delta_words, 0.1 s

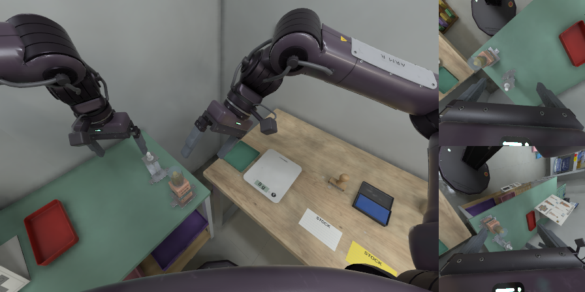R -31 325 248, -55 77 -33, -64 -64 -43, 110. L -275 381 296, 0 100 0, -100 0 -8, 110. Base. Camera 647, 0 77 64, 100 0 0

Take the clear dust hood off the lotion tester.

R left 4 down 15 near 2 tipaway 4 ccw 3 tipright 7 L right 0 B500500500
